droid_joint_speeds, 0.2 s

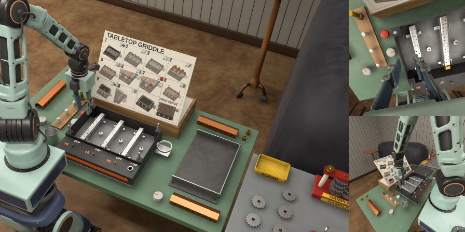R joints -26 13 -31 133 11 36 -11, 361 -19 143, 0 0 -100, -5 -100 0, 34. Torso joints 407. Base. Camera -604 -692 1241, 69 20 -70, 35 -93 8

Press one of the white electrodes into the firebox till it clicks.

[-0.37, 0.24, 0.26, -0.28, 0.09, 0.05, 0.58, 0.75, 0.000, 0.000, 0.000, 0.00]
